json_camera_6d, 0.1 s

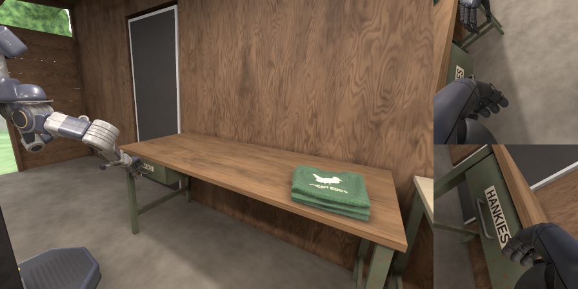R -472 165 1204, 26 76 59, -24 -55 80, 63, tips 15 8 125, 21 86 126, 4 86 126, -12 86 122, -27 88 109. L -828 60 1394, -3 96 26, -88 -15 46, 77, tips 15 -1 124, 21 -93 126, 4 -93 125, -12 -93 122, -27 -91 108. Base. Camera 1243, 2 -96 -26
{"right": {"position": [-0.472, 0.165, 1.204], "rotation": [-0.936, 0.351, -0.038, -0.237, -0.546, 0.803], "gripper": 0.063, "thumb": [0.015, 0.008, 0.125], "index": [0.021, 0.086, 0.126], "middle": [0.004, 0.086, 0.126], "ring": [-0.012, 0.086, 0.122], "little": [-0.027, 0.088, 0.109]}, "left": {"position": [-0.828, 0.060, 1.394], "rotation": [-0.479, 0.218, -0.850, -0.878, -0.147, 0.456], "gripper": 0.077, "thumb": [0.015, -0.001, 0.124], "index": [0.021, -0.093, 0.126], "middle": [0.004, -0.093, 0.125], "ring": [-0.012, -0.093, 0.122], "little": [-0.027, -0.091, 0.108]}, "base": [0.000, 0.000, 0.000]}

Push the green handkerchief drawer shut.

{"right": {"position": [-0.475, 0.153, 1.180], "rotation": [-0.936, 0.328, -0.128, -0.279, -0.471, 0.837], "gripper": 0.077, "thumb": [0.015, -0.001, 0.125], "index": [0.021, 0.095, 0.126], "middle": [0.004, 0.095, 0.126], "ring": [-0.012, 0.094, 0.122], "little": [-0.027, 0.094, 0.107]}, "left": {"position": [-0.828, 0.060, 1.395], "rotation": [-0.480, 0.218, -0.849, -0.877, -0.146, 0.458], "gripper": 0.079, "thumb": [0.015, 0.000, 0.124], "index": [0.021, -0.094, 0.126], "middle": [0.004, -0.093, 0.125], "ring": [-0.013, -0.095, 0.122], "little": [-0.028, -0.095, 0.107]}, "base": [0.000, 0.000, 0.000]}
